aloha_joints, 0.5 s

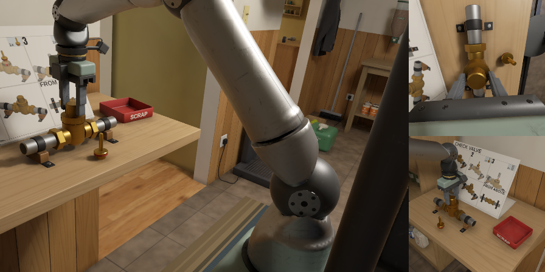R joints -18 35 -26 78 15 71 80, 627 21 991, 0 0 -100, -100 -2 0, 46. Torso joints 456. Camera -68 549 1297, 47 -80 -38, -83 -54 12
[-0.320, 0.604, -0.449, 1.363, 0.268, 1.231, 1.402, 0.42, 0.456]

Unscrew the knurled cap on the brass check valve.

[-0.455, 0.653, -0.678, 1.364, 0.412, 1.263, 2.405, 0.42, 0.456]
